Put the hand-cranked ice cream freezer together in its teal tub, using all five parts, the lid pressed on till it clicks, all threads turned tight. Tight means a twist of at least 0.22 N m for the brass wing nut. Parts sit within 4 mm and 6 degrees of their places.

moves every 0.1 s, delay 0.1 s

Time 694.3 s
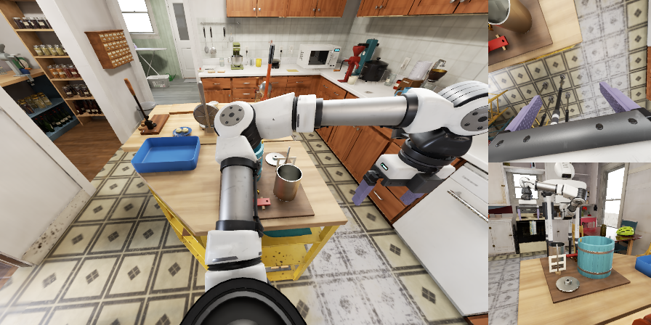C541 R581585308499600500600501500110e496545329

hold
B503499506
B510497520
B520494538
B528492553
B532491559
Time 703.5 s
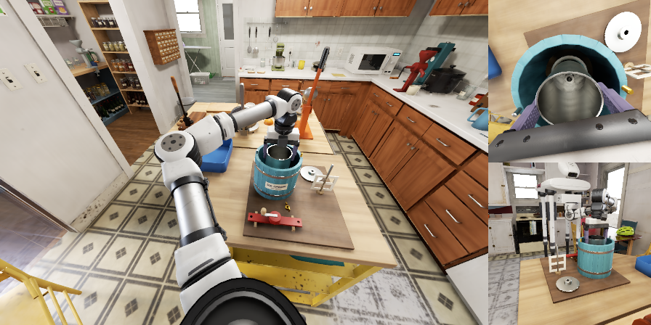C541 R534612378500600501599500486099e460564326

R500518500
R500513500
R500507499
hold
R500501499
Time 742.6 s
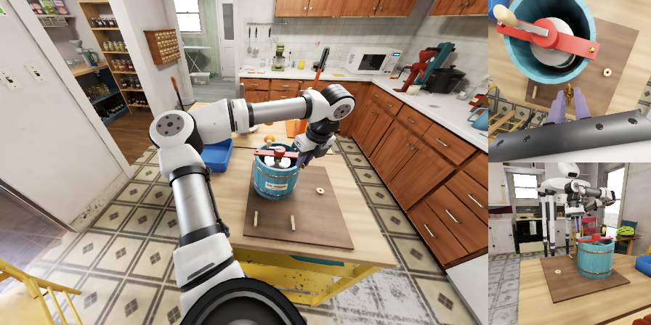C541 R549592358493598517593500536017e469546325

R513496544
R511506537
R506513523
R502513510
R501509502
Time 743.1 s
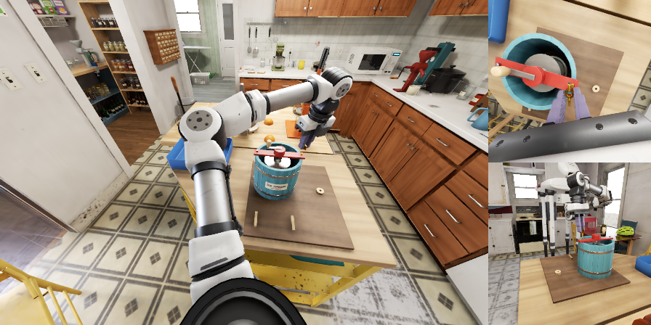C541 R554592375493598517593500536017e477549328

hold
hold
hold
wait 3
R501502499502500501500
R502504499503501501500
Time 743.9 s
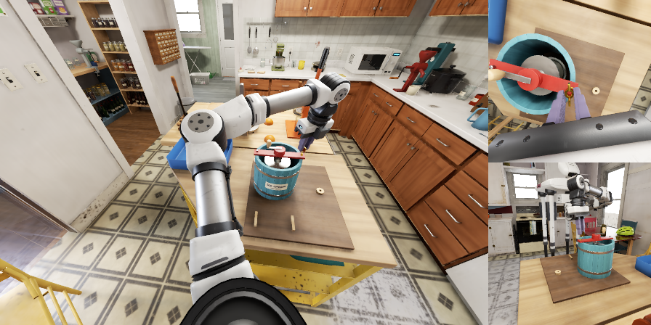C541 R555593375493598517593500536017e477549328

R502508499
R500510500501500500500
R500512500
R500511500
R500507500
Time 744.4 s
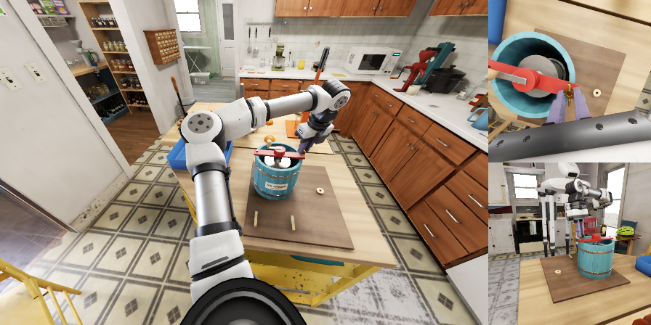C541 R555597374492598520594500535017e477550328

hold
hold
R499503500499500501534
hold
hold
hold
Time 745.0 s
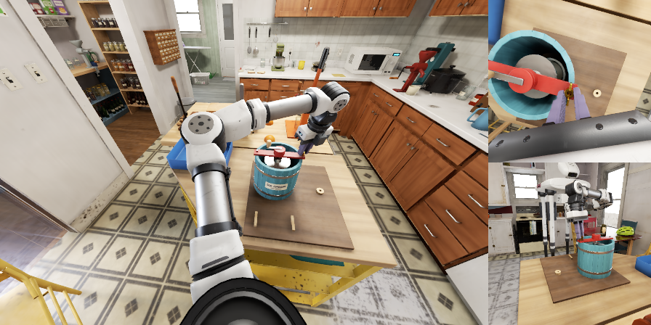C541 R555599374492598520594500535030e477551329

hold
hold
R500500500500497499500
R500500501498491498500
R499500501497486497500
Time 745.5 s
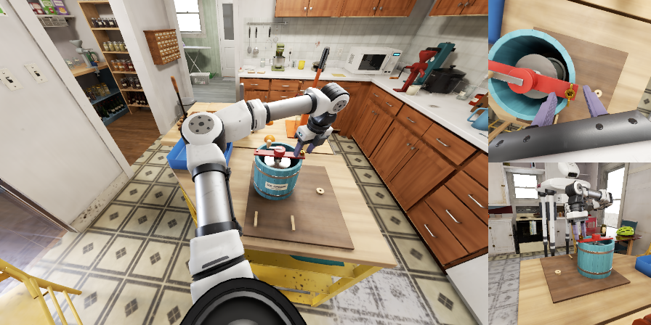C541 R555599374492598520593500536050e477551329

R500501501496483497500
R499501500496481497500
R500501500496480496500
R500501500496481496500
R500501500496481496500
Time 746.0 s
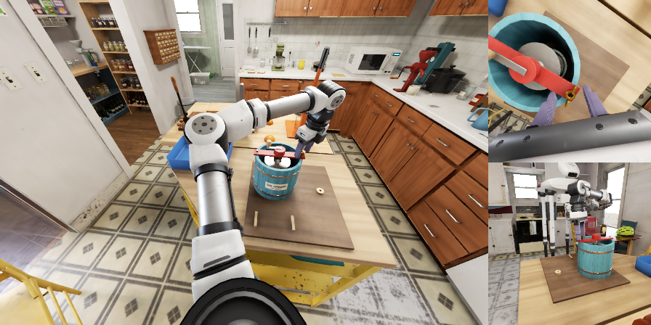C541 R555599375493599511577498564050e478552330

R500501500496481496500
R500500500496481496500
R500500501496482496500
R500500501496484497500
R500501501497483498500
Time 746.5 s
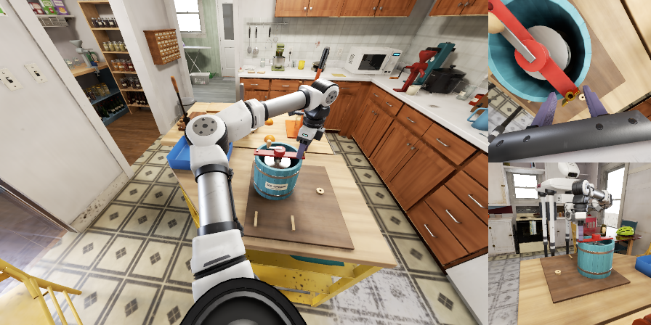C541 R555600375498600502552499585050e478553330

R500500500499480499500
R500500500500472500500
R500499500500463500500
R500500500500456499500
R500500500501454499500
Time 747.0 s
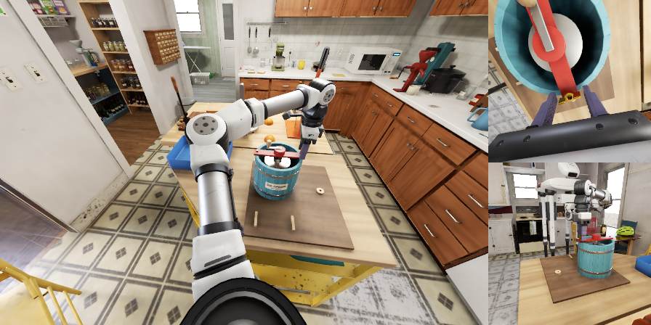C541 R555600375499600500507500600050e478551329

R500500500501453500500
R500500499500453500500
R500500500500457500460
R500500500500465500460
R500500500500477500460e500502501
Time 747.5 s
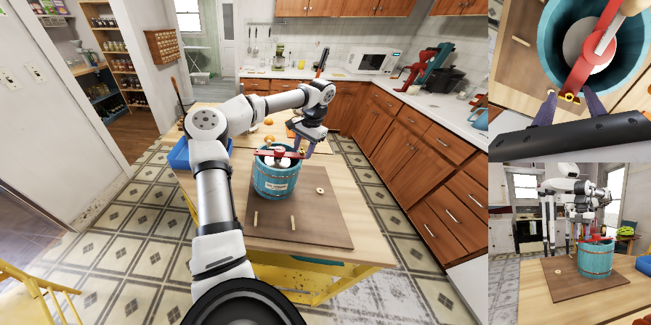C541 R555600375499600501435499576050e479547328

R500500500500489500500
R500500500500497500461
hold
hold
hold
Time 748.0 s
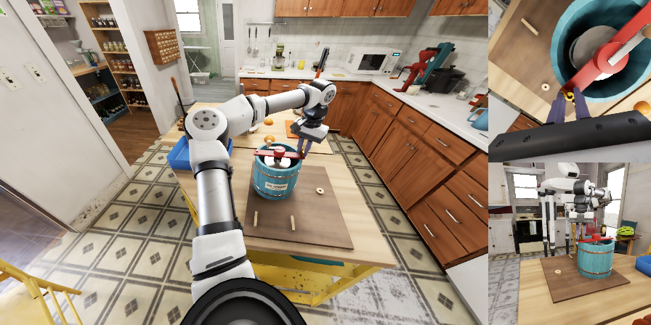C541 R555600375499600501425499566017e479548328

hold
R499500501500513500500
R499500501500527500500
R499500501500543500500
R499500501500554500500
R499500501500560500500
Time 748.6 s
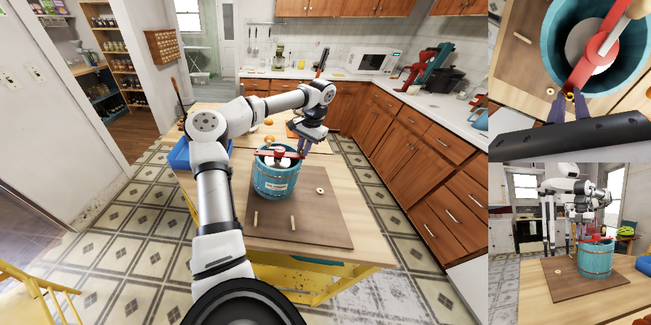C541 R555600375499600501457499590016e478551329

R499500501500561500500
R499500501500560501500
R499500500500559501526
R499500500500550501500
R499500500500538500500
